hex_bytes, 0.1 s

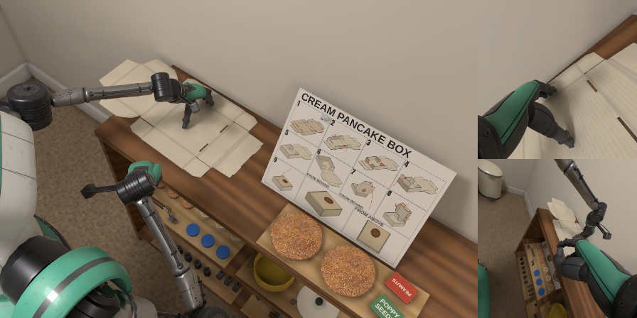R -237 1050 622, 0 100 0, -12 0 99, 0, tips 33 78 94, 29 110 121, 5 40 64, -10 38 59, -22 37 55. L -126 1167 975, 0 100 0, -64 1 -77, 96, tips 15 12 123, 21 -106 124, 4 -106 125, -13 -107 122, -28 -104 102. Base. Camera 1948, 0 82 57, 100 0 0

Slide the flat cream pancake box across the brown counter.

800800800800800800FFF8008008008008008008008008008008008008008008007FD807846800800800000800800800800800800800800800800800800800800800800800800
